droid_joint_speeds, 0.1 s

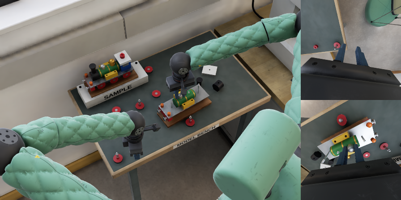R joints 97 61 -114 119 -97 72 -99, 655 -325 129, 0 0 -100, 39 92 0, 21. L joints 116 22 -130 127 93 -53 151, 555 11 172, 1 0 -100, -82 58 -1, 31. Torso joints 794. Base. Camera -73 438 1552, 45 -37 -81, -67 -74 -4

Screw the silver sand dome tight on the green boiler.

[0.04, -0.01, -0.03, 0.00, 0.02, 0.00, 1.96, 0.90, 0.01, 0.01, 0.01, 0.00, 0.02, -0.01, -0.01, 0.72, -0.010, 0.000, 0.000, 0.00]
